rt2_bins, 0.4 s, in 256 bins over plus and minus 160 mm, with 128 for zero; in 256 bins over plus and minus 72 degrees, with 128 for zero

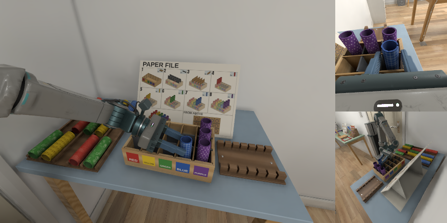R 421 -261 98, 6 -93 -35, -100 -6 0, 44. Camera 95 -320 427, 80 26 -54, 30 -95 -1

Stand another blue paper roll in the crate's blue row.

0 128 150 138 128 128 128 153
